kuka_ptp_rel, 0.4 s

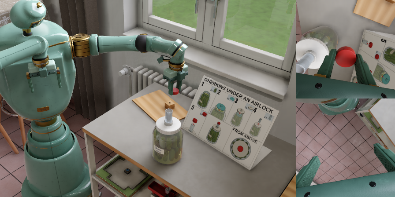R joints 116 5 -78 116 -107 115 -105, 283 34 323, 0 0 -100, 0 100 0, 110. L joints 105 74 -78 69 137 -137 67, 459 589 293, 0 -1 -100, -35 94 -1, 38. Torso joints 300. Base. Camera 1674 23 1177, -77 28 -57, 34 94 0

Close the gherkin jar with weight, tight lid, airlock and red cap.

L: PTP_REL {A1 -0.33, A2 -14.69, A3 0.36, A4 -12.66, A5 -4.05, A6 2.39, A7 0.22}
L: GRIP(28.3)
